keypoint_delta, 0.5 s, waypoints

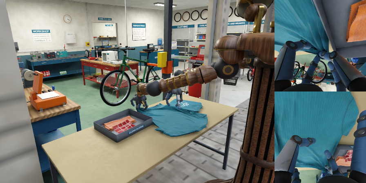R 313 622 1590, -17 98 -9, -97 -18 -15, 50, tips 0 -35 179, 146 0 158, 0 35 179, -144 0 159. L -2 687 1718, -9 87 48, -42 41 -81, 0, tips 0 8 179, 55 0 179, 0 -12 179, -54 0 179. Base. Camera 789, -1 29 96, 100 3 0

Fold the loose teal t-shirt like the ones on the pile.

R475521389517499519518506479t500500500i500500500m500500500r497500497 L499500499500501499503497506t500471478i501500501m501541466r499500501 B500501500
